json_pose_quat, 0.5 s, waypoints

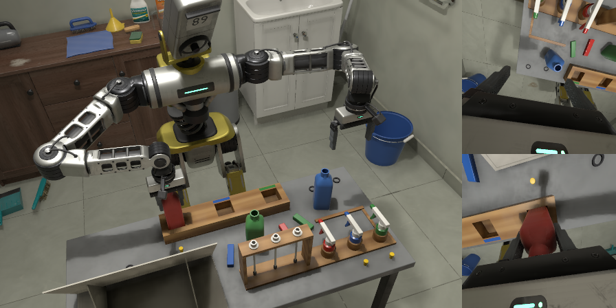R 296 -159 134, 1 0 -100, 0 -100 0, 56. L 370 410 282, 0 -1 -100, 0 -100 1, 110. Base. Camera 1184 -170 1101, -72 18 -67, 29 95 -6
{"right": {"position": [0.296, -0.159, 0.134], "rotation": [0.000, 1.000, -0.002, 0.003], "gripper": 0.056}, "left": {"position": [0.370, 0.410, 0.282], "rotation": [0.003, 1.000, 0.002, 0.000], "gripper": 0.110}, "base": [0.000, 0.000, 0.000]}

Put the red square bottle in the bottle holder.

{"right": {"position": [0.295, -0.159, 0.121], "gripper": 0.047}}
